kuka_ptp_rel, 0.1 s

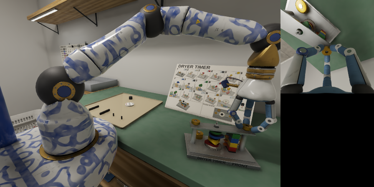R joints 20 53 -58 78 45 73 -19, 391 -437 109, 0 -1 -100, 48 -88 1, 22, tips 0 -18 146, 14 9 146, -19 11 146. Torso joints 527. Base. Camera -96 -367 320, 79 55 -29, 57 -82 0

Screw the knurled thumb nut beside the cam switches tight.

PTP_REL {A1 -0.39, A2 1.17, A3 -1.66, A4 -0.41, A5 1.49, A6 1.05, A7 12.12}
GRIP(7.3)
